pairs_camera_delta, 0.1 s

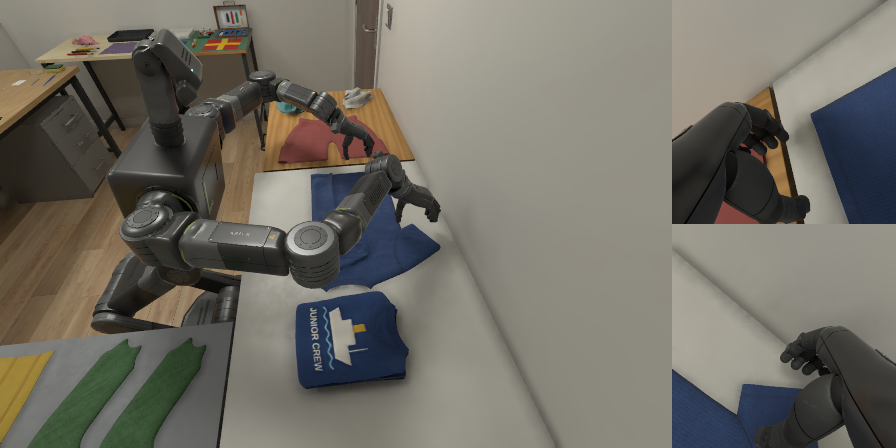R 228 -24 913, 7 69 72, 98 -19 9, 75, tips 15 1 125, 21 91 126, 4 91 125, -12 91 122, -28 93 108. L 79 -252 1137, 8 69 72, -98 20 -8, 63, tips 15 -9 124, 21 -86 125, 4 -87 126, -12 -85 122, -28 -87 109. Base. Camera 709, -2 -70 -72

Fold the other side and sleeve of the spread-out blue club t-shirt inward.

R: position x=+6 y=+7 z=-8 rotation rx=+0.0 ry=+0.7 rz=+0.8 grip=-8 thumb thumb_x=+0 thumb_y=+4 thumb_z=+0 index index_x=+0 index_y=-4 index_z=+0 middle middle_x=+0 middle_y=-5 middle_z=+0 ring ring_x=+0 ring_y=-4 ring_z=+0 little little_x=+0 little_y=-4 little_z=+1 | L: position x=+11 y=+5 z=-6 rotation rx=+0.0 ry=+0.7 rz=+0.8 grip=-8 thumb thumb_x=+0 thumb_y=-4 thumb_z=+0 index index_x=+0 index_y=+5 index_z=+0 middle middle_x=+0 middle_y=+5 middle_z=+0 ring ring_x=+0 ring_y=+4 ring_z=+0 little little_x=+0 little_y=+4 little_z=+0 | base forward=+0 left=+0 turn_left=+0.0
